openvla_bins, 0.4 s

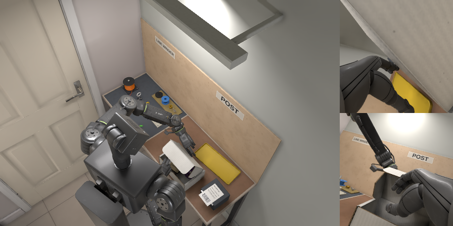R -29 277 1665, 20 -30 93, 52 -78 -36, 29, tips 13 19 105, 20 60 105, 5 62 105, -8 33 55, -18 33 50. L 119 210 1742, 46 55 70, -28 -66 70, 79, tips 13 8 104, 23 -81 107, 4 -86 105, -8 -33 56, -18 -33 50. Base. Camera 1644, -1 -59 -81

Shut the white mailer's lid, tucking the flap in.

127 128 128 128 128 128 95 128 128 128 128 128 128 128 128 128 128 128 128 128 128 128 114 132 101 121 85 114 255 128 128 128 129 122 126 128 128 128 128 128 128 128 128 128 128 128 128
